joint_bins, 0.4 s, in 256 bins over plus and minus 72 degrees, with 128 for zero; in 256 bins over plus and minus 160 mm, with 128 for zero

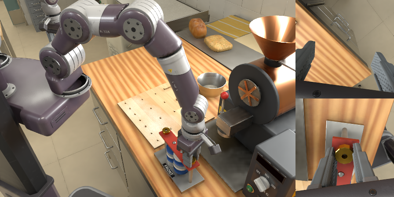R joints 85 41 32 84 1 23 -158, 97 -592 146, 0 1 -100, -95 30 0, 29. L joints -18 9 16 125 0 29 18, 335 100 316, 0 0 -100, 0 100 0, 94. Torso joints 935. Base. Camera -426 -744 847, 68 38 -63, 44 -89 -7

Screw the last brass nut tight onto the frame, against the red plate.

128 128 128 127 127 128 215 0 128 128 128 128 128 128 128 255 128 128 128 128
